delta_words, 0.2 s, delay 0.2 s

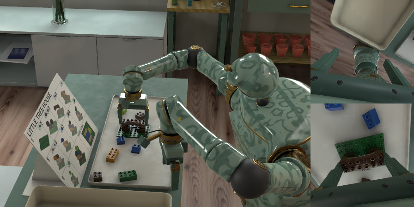R -82 1159 1768, 0 100 0, -99 0 10, 94. L 48 943 1171, 0 100 0, -18 0 98, 110. Base. Camera 2002, 0 52 86, 100 -1 0

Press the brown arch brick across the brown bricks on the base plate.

R left 2 down 1 near 1 tipaway 0 close 10 B500500500
